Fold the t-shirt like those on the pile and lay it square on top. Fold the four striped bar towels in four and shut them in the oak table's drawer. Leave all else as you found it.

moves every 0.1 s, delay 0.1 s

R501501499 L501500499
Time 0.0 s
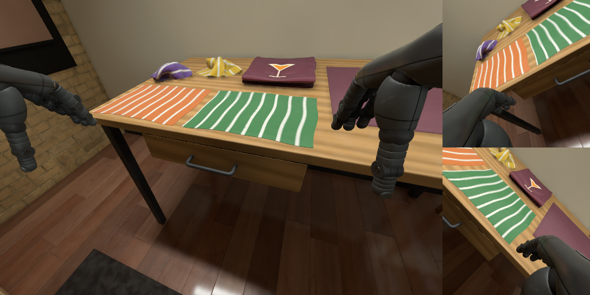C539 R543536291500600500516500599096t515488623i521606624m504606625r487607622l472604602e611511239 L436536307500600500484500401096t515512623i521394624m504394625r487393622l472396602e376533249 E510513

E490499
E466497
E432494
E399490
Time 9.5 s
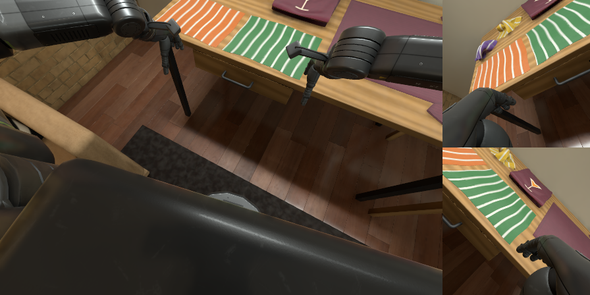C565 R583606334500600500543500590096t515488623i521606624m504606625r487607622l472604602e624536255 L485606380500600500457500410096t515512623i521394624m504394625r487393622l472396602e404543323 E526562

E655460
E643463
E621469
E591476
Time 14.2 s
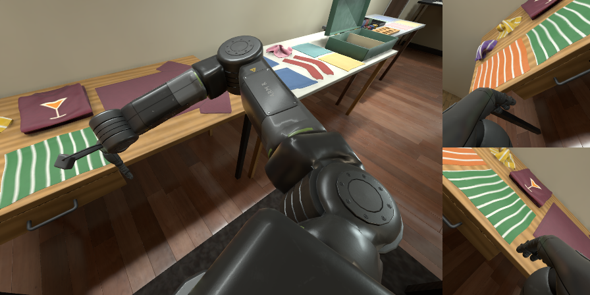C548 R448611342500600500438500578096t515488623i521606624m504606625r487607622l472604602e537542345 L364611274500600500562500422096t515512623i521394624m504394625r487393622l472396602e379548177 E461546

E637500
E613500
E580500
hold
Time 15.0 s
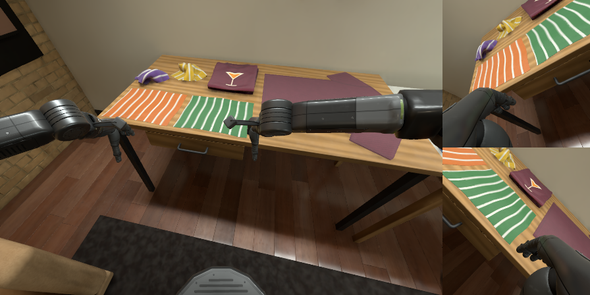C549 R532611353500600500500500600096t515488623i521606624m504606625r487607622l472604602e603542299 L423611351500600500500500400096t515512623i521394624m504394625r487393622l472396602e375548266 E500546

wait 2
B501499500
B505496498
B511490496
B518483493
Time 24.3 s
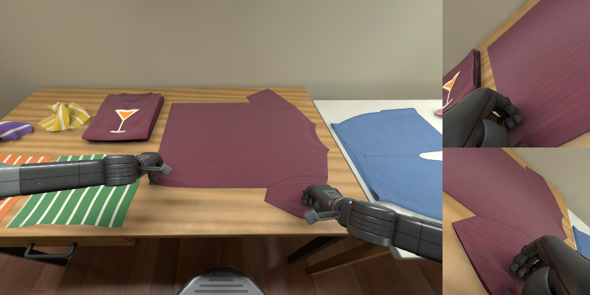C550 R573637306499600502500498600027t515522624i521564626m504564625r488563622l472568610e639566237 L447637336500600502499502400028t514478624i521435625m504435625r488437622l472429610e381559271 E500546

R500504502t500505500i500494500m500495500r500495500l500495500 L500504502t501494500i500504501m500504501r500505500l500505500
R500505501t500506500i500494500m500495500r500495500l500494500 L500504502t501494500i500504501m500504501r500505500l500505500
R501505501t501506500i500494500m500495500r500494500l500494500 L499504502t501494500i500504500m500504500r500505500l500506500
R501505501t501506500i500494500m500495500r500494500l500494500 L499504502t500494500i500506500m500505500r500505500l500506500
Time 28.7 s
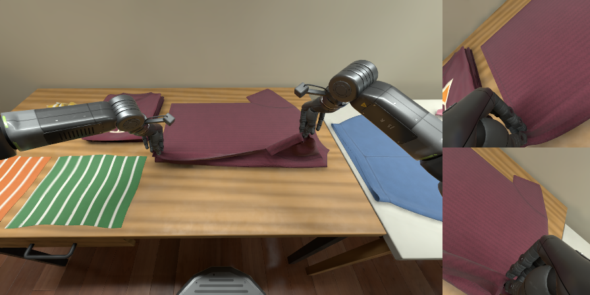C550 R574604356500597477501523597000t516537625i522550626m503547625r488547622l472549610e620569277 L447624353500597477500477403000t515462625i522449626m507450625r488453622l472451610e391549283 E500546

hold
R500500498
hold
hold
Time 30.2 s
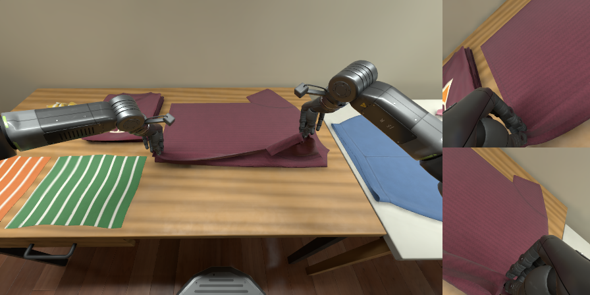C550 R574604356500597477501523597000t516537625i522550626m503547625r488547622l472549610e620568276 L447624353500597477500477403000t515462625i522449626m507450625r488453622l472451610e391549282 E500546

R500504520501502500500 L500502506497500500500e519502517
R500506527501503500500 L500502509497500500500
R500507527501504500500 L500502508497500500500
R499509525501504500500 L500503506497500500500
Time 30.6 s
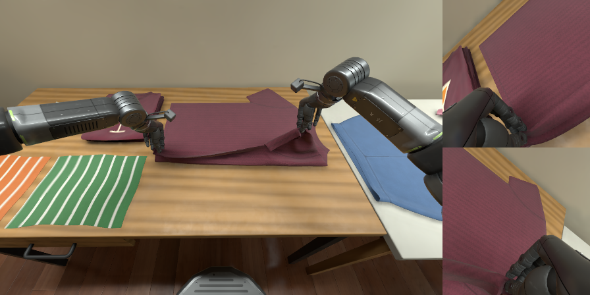C550 R574606366499597477504523597000t516537625i522550626m503547625r488547622l472549610e614569282 L447625356500596473500473404000t515462625i522449626m507450625r488453622l472451610e394548285 E500546

R499510523501503500500 L500503506496500500500
R500511523501503500500 L499504506496500501500
R500513522501503500500 L500505506497500501500
R500515521501503500500 L500505505497500500500
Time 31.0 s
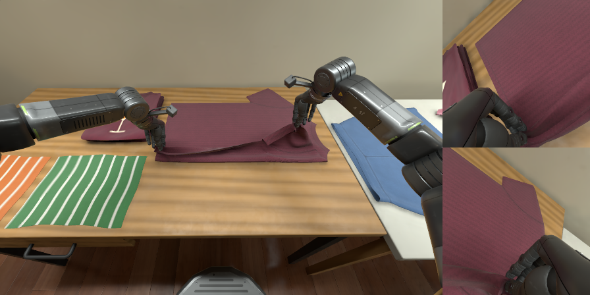C550 R574611376498597478508523597000t516537625i522550626m503547625r488547622l472549610e607569288 L447626360500595468500468405000t515462625i522449626m507450625r488453622l472451610e398549288 E500546

R500516519501503500500 L500505505497500500500
R500517517502504500500 L499506505497500500500
R498518515 L500507504497500500500
R496519513502502500500 L500506503497500500500
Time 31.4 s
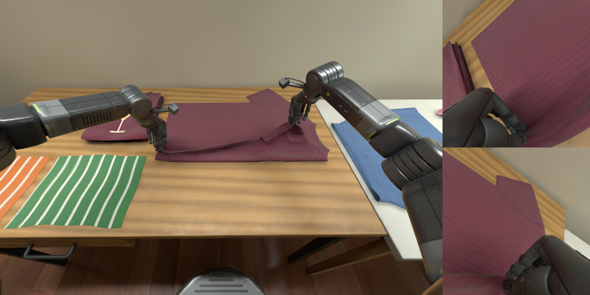C550 R574618384497598479513521597000t516537625i522550626m503547625r488547622l472549610e600570292 L448629362500593464500464407000t515462625i522449626m507450625r488453622l472451610e401551290 E500546

R494518512502502500500 L500506503497500501500
R491518510 L499507503497500501500
R488517509502500501500 L499508502497500500500
R485518507503499501500 L500508501497500500500
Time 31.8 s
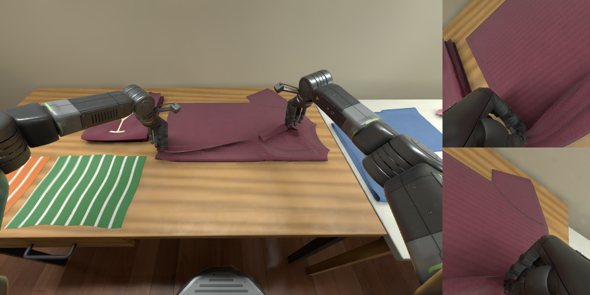C550 R575627390496598479518522596000t516537625i522550626m503547625r488547622l472549610e592571295 L447631364500591459500459409000t515462625i522449626m507450625r488453622l472451610e405553293 E500546

R483516504 L500508500497500500500
R482509500503497500500 L500506499
hold
L500499497500500501500
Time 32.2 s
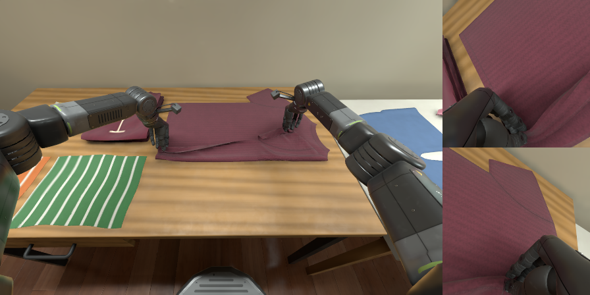C550 R575634393496598479521521595000t516537625i522550626m503547625r488547622l472549610e587573297 L448634365500590457499457410000t515462625i522449626m507450625r488453622l472451610e407555294 E500546

hold
hold
L499500498
hold
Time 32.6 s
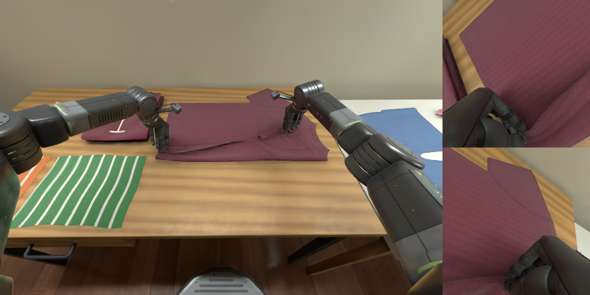C550 R575634393496598479521521595000t516537625i522550626m503547625r488547622l472549610e587573297 L448633365500590457500457410000t515462625i522449626m507450625r488453622l472451610e407555294 E500546

hold
L500500497
R479489494
R479490493e475489512
R479491493e475486512
R480490494e474485514
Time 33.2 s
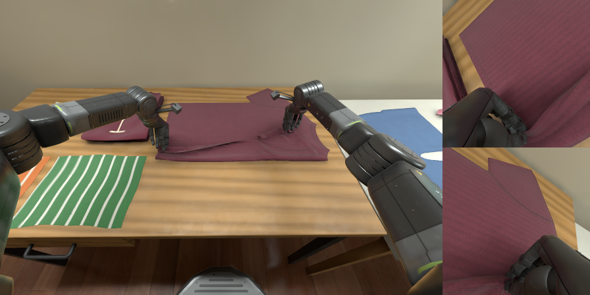C550 R575635393496598479521521595000t516537625i522550626m503547625r488547622l472549610e588570297 L448633365500590456500456410000t515462625i522449626m507450625r488453622l472451610e407555294 E500546

R478492492501494502500e470489512
R479494491e470491512
R480495490e470493512
R481496490t504538480e471494510
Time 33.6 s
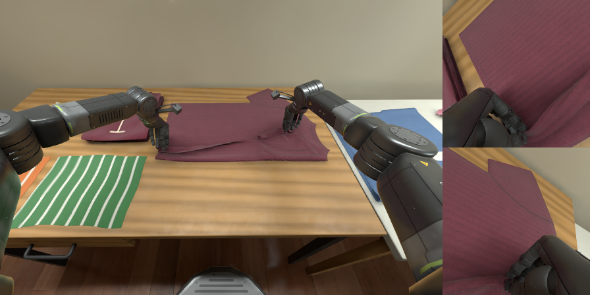C550 R575634393496598479521521596000t516537625i522550626m503547625r488547622l472549610e589565298 L448634365500590456500456410000t515462625i522449626m507450625r488453622l472451610e407555294 E500546

R482496490504495500500t503527487i498486493m502498497r499506501l499505501e480498507 L499500498503500500500t503473487i498513494m498505496r499494501l498494501
R484498491508495499500t500502498i499507500m500514501r499516501l497516501 L499502498507500500500t500498497i499493500m497488500r499484501l497482501
R487499492510496498500t499481500i498524500m499529502r500526500l500526500 L499501500509500500500t499519500i499478500m498476500r500474500l499475500
R489499494511496498500t498475501i495526500m501523501r499527500 L500501501509500500500t500524501i500475499m498478501r500476499l502476499
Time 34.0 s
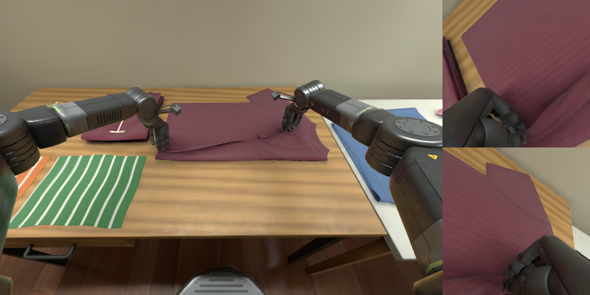C550 R576634394497599487520513597000t516539623i525553626m503555625r487557623l470559611e594562297 L447634365500592462500462408001t515461623i521446626m505444625r487443623l470440611e405555292 E500546

R490499497510496499500t499477501i497521499m501514499r501515499 L500502503509500500500t500524501i500478499m499485500r501485499
R492500500510496499500t500491500m501506499r501506499l502507499 L500503505509500500500t500510500i500491499m500493500r501493499e513507507
R495500502510497498500i500502500l501504499 L500501507509500501500t500502500
R497499503510498498500 L500500508509500501500t500499500
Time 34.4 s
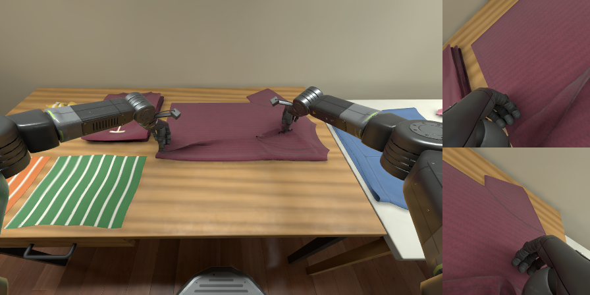C550 R575634397500600501518499598046t515516625i521578625m504575625r488577622l472578610e598562295 L447635369500596473499473404046t515485624i521424625m504425625r488424622l473421610e403554292 E500546

R497499503510498498500t500501500 L501500507509500500500
R498498504510498498500 L500500507509500500500t500499500
R498498504510498498500 L499499508509500500500
R499498504510499499500 L499499508509500500500
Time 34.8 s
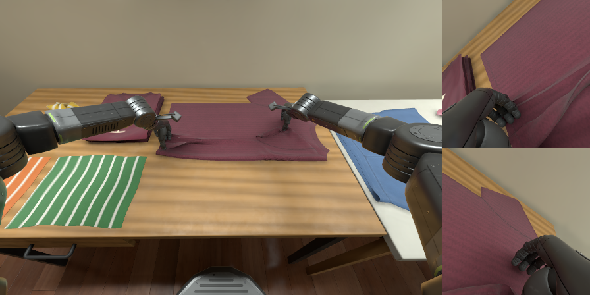C550 R574633401502599515515485598045t515516625i521577625m504577625r488577622l472579609e598563295 L448635373500599486499486401045t515484625i521423625m504424625r488423621l473421609e402555291 E500546

R499499504510499499500 L500499509509500500500
R500499504510499498500 L501498509509500500500
R499499504510499498500 L501498509509500500500
R499500504510498499500 L501499508509500500500
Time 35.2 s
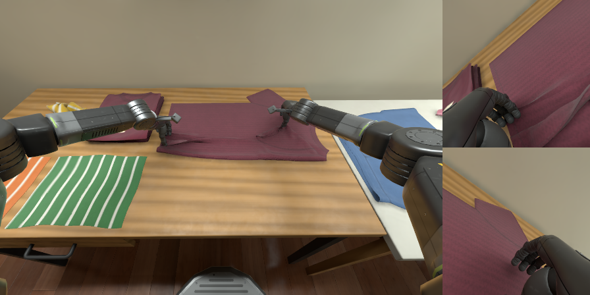C550 R574632406504596529512470595045t515517625i521577625m504577625r488577622l472579609e598566294 L448634379500600498499498400045t515484625i521423625m504423625r488423621l473421609e402556291 E500546

R498500503510498499500 L500500507509500500500
R495502501510498499500 L500499507509500500500
R492504500507498499500e468507513 L500499506508500500500e517508510
R492505500503498500500e461492520 L501500506506500500500e519507512
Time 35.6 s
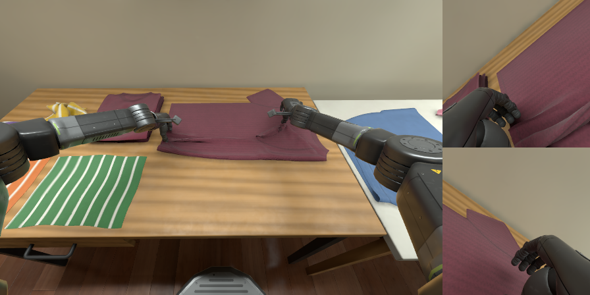C550 R575631411505590543511457590045t515517625i521577625m504577625r488577622l472579609e596570294 L447633384500599511499511401045t515484625i521423625m504423625r488423621l473421609e402558290 E500546

R493500503502498500500e458491521 L501500507e522508513
R495499501 L500500508
R495497498500499500500 L500493509
R497489497 L500484510
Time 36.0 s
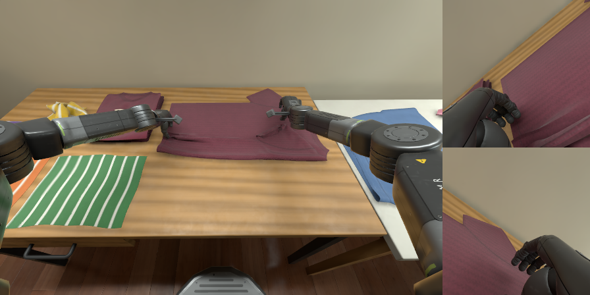C550 R574630415505588546509453588045t515517625i521577625m504577625r488577622l472579609e591565298 L448632388500599515499515401045t515484625i521423625m504423625r488423621l473421609e404558292 E500546

R499481495499500500500 L501475508
R498476493 L500470505
R497478490 L500471501
R497484489 L500474499
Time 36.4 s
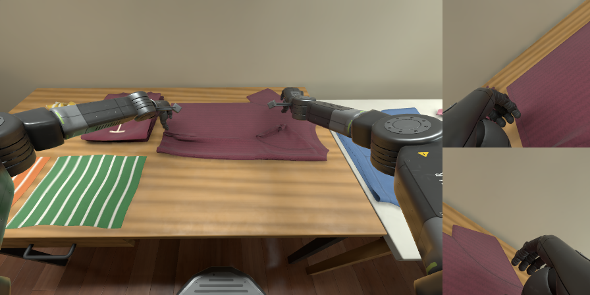C550 R575619419505588548510452587045t515517625i521577625m504577625r488577622l472579609e591558298 L448622393500599515499515401045t515484625i521423625m504423625r488423621l473421609e405553293 E500546

R499494488 L500484497e517497510
hold
hold
hold
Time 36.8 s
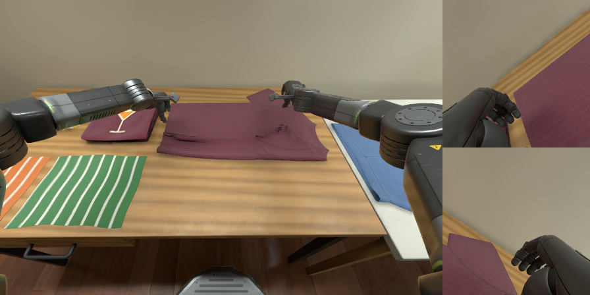C550 R574615419505588547509453588045t515517625i521577625m504577625r488577622l472579609e592555299 L448616393500599515499515401045t515484625i521423625m504423625r488423621l473421609e405550293 E500546

R500505488
hold
hold
L500505490503500501500
L501509484506500501500
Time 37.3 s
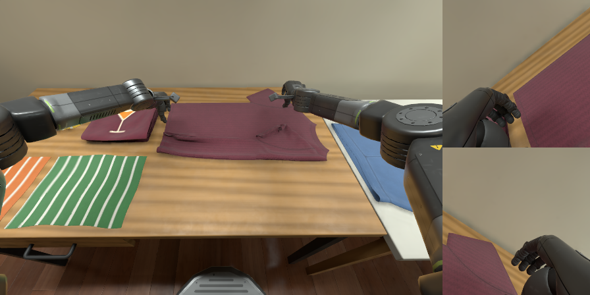C550 R575615419505588547509453588045t515517625i521577625m504577625r488577622l472579609e592555298 L448616393500599515499515401045t515483625i521423625m504423625r488423621l473421609e404550292 E500546

L501515478508500500500
L502518476509500500500
L502522477507500500500
L503523480505500500500
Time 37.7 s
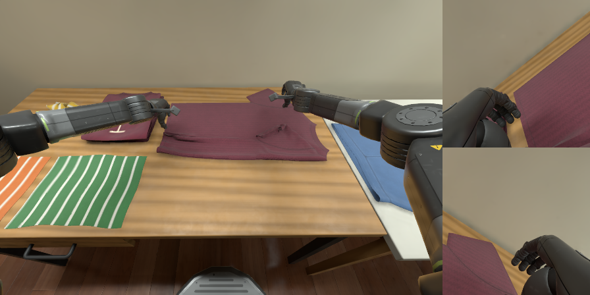C550 R575615419505588547509453588045t515517625i521577625m504577625r488577622l472579609e592555298 L448622386500596527499527404045t515483625i521423625m504423625r488423621l473421609e398557287 E500546

L502522486e510517505
L502522489e513514507
R501505489 L501517492500500500500e515512510
L501513494
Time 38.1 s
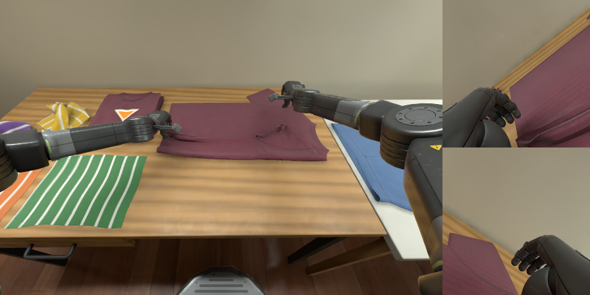C550 R574616419505588547509453588045t515517625i521577625m504577625r488577622l472579609e592555299 L449630382500596530499530404045t515483625i521423625m504423625r488423621l473421609e397562286 E500546

L501508495
hold
hold
hold
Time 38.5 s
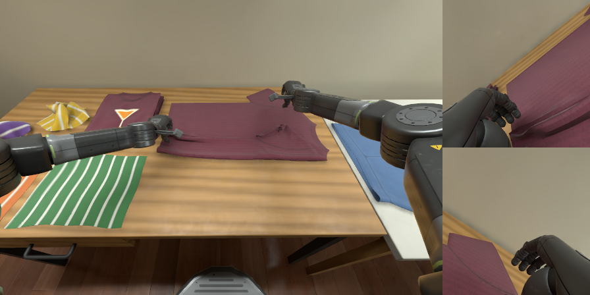C550 R574615419505588547509453588045t515517625i521577625m504577625r488577622l472579609e592555298 L449632381500595530500530405045t515483625i521423625m504423625r488423621l473421609e397562286 E500546

L500504498
L500507498
L500509497
L500507497
L500505495
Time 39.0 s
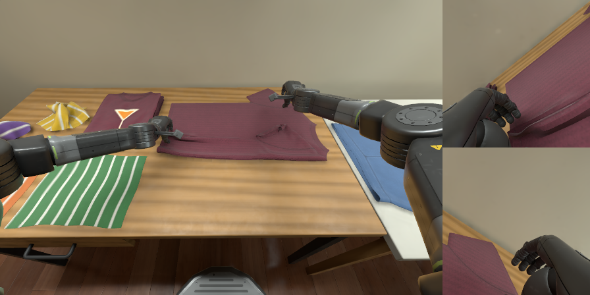C550 R574615419505588547509453588045t515517625i521577625m504577625r488577622l472579609e592555299 L449634382500595530499530405045t515483625i521423625m504423625r488423621l473421609e397564286 E500546

L500505493
L500504490t500501500
L500504488
L500503487t500504500
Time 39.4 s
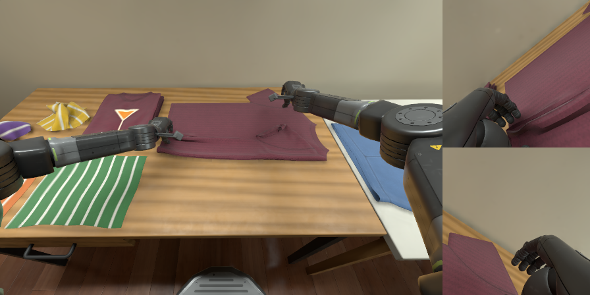C550 R574615419505588547509453588045t515517625i521577625m504577625r488577622l472579609e592555299 L449634380500595530499530405042t515480624i521423625m504423625r488423621l473421609e396564285 E500546

L499503487t500505500
L499503488t500506500
L500503489t500506501
Lt500506501
